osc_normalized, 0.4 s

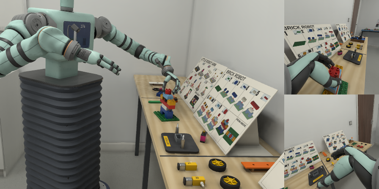R 489 -282 311, 25 80 -54, 95 -30 0, 75, tips 13 -4 105, 18 83 105, 3 84 105. L 523 185 142, 0 -68 -74, -100 0 0, 40, tips 12 -13 105, 18 -65 105, 3 -66 106. Base. Camera 977 -957 464, -45 85 -28, 87 48 7

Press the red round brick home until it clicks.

[0.000, 0.000, 0.000, 0.000, 0.000, 0.000, -0.86, 0.000, 0.000, 0.000, 0.000, 0.000, 0.000, 0.000, 0.000, 0.000, 0.000, 0.000, 0.095, -0.065, -0.004, 0.000, -0.01, 0.000, 0.000, 0.000, 0.000, 0.000, 0.000, 0.000, 0.000, 0.000, 0.000, 0.000, 0.000]
